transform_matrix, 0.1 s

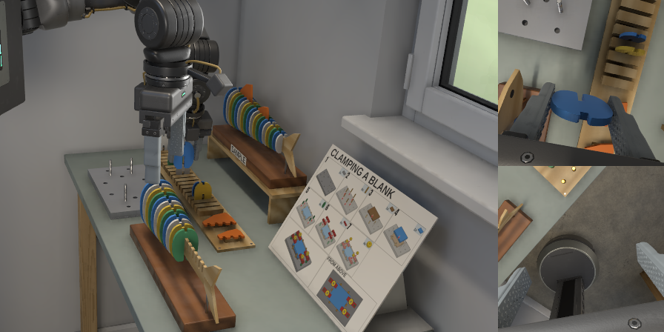R 581 -252 443, 0 0 -100, 0 -100 0, 110. L 426 417 188, -15 23 -96, 83 55 0, 54. Base. Camera 870 -1209 835, -16 92 -37, 98 19 7
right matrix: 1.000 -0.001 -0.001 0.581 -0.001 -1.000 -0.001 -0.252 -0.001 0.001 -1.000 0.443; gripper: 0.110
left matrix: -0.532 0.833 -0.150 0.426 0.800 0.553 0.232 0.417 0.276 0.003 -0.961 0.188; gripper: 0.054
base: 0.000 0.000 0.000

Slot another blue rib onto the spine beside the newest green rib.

right matrix: 1.000 0.000 0.000 0.581 0.000 -1.000 0.000 -0.252 0.000 0.000 -1.000 0.442
left matrix: -0.531 0.834 -0.151 0.444 0.802 0.552 0.228 0.361 0.274 0.000 -0.962 0.201; gripper: 0.047
